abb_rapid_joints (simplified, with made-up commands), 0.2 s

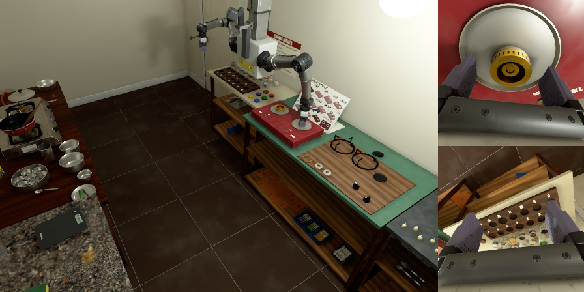R joints 69 124 -63 132 104 -88 28, 199 -530 1138, 0 0 -100, -29 -96 0, 94. L joints -18 118 -91 123 -78 -19 -57, -22 585 891, 0 0 -100, 69 73 0, 94. Torso joints 373. Base. Camera 1473 1848 2165, -40 -66 -63, -85 52 -1
T_ROB_R: MoveAbsJ [68.6,123.7,-63.2,132.0,104.5,-88.4,27.7], v10, fine, tool0;
T_ROB_R: g_MoveTo 94.0;
T_ROB_L: MoveAbsJ [-17.6,118.2,-91.4,122.6,-77.7,-19.0,-57.2], v10, fine, tool0;
T_ROB_L: g_MoveTo 94.0;
Set_torso [372.9];
Set_base [0.0,0.0,0.0];

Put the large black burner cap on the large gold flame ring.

T_ROB_R: MoveAbsJ [68.6,123.7,-63.2,132.0,104.5,-88.4,27.8], v10, fine, tool0;
T_ROB_L: MoveAbsJ [-17.5,121.1,-91.0,119.1,-96.3,-18.2,-38.6], v200, fine, tool0;
